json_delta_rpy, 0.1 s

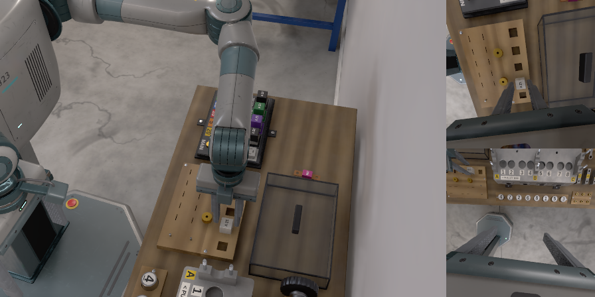R 382 -366 316, 0 0 -100, 0 -100 0, 128. L 604 -42 44, -1 0 -100, 99 11 -1, 37. Camera 798 -664 1085, -20 60 -77, 95 32 0

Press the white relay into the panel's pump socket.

{"left": {"position": {"x": 0.1, "y": -0.1, "z": -3.0}}}
